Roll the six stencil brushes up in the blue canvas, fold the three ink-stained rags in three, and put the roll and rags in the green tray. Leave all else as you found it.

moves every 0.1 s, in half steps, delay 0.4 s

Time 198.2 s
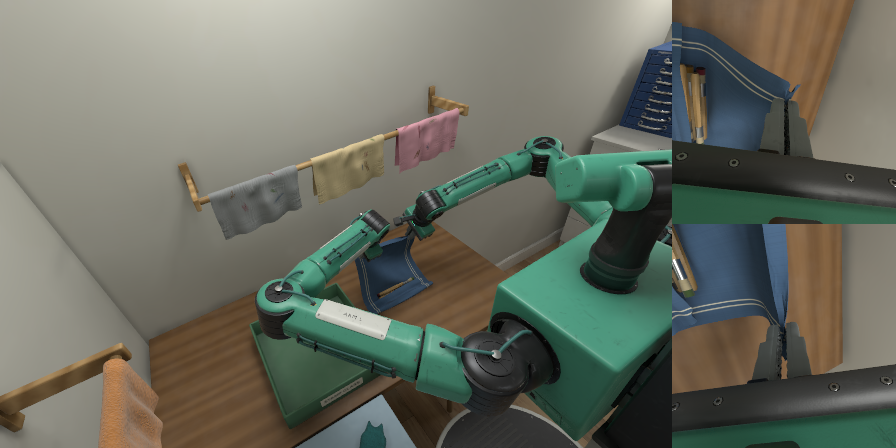C537 R540702482478588541459453578006e641634482 L495697458479588542459453578002e453638361

R515494472 L517494468
R515494476 L514494474
R513494480 L511492479
R510492485 L511492483
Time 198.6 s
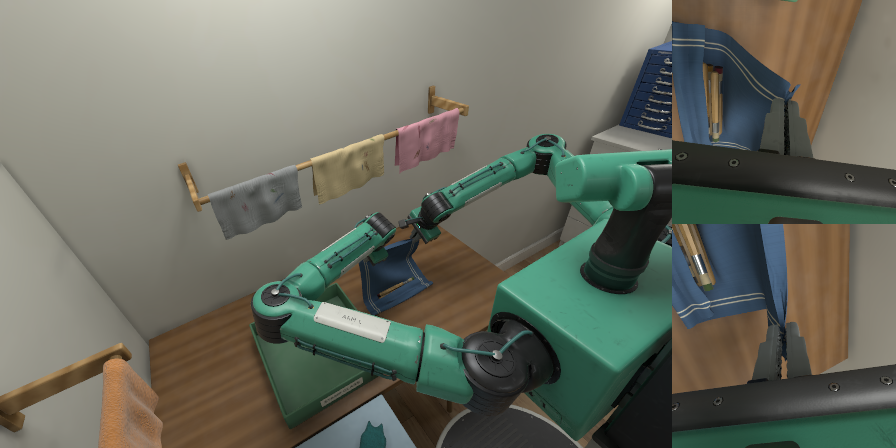C537 R544700475478588541459453578006e642631482 L499695451479588542459453578002e452636357

R508492486 L509492487
R507492488 L506492489501500503500
R508492490 L506492489
R506494494 L507492492
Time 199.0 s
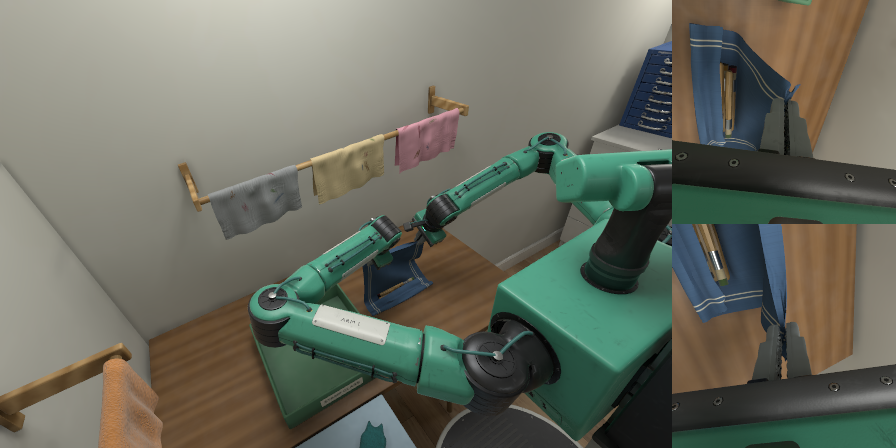C537 R546699471478588541459453578006e643631482 L501694446479588542459453578002e451636355

R503496495 L505494496
hold
L501498498
hold
